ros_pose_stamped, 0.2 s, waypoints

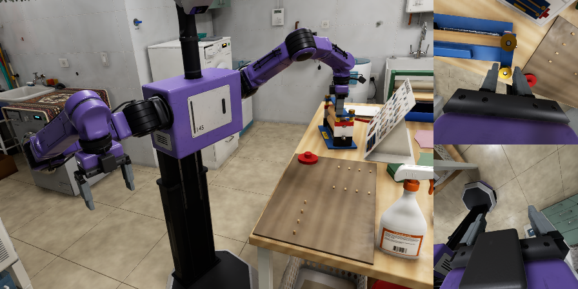R 258 -460 270, 0 0 -100, 0 -100 0, 94. L 321 588 190, 0 0 -100, 56 -83 0, 33. Base. Camera 908 -674 661, -68 60 -42, 69 72 -9
right_pose: {position: {x: 0.2583, y: -0.4601, z: 0.2697}, orientation: {x: 1.000, y: 0.000, z: 0.000, w: 0.000}}
right_gripper: {position: 0.0940}
left_pose: {position: {x: 0.3206, y: 0.5880, z: 0.1902}, orientation: {x: -0.956, y: -0.292, z: 0.000, w: 0.001}}
left_gripper: {position: 0.0326}
base: {forward: 0.0000, left: 0.0000, turn_left: 0.000}

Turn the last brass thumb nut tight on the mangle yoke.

left_pose: {position: {x: 0.3202, y: 0.5879, z: 0.1906}, orientation: {x: -0.957, y: -0.291, z: 0.000, w: 0.001}}
left_gripper: {position: 0.0156}
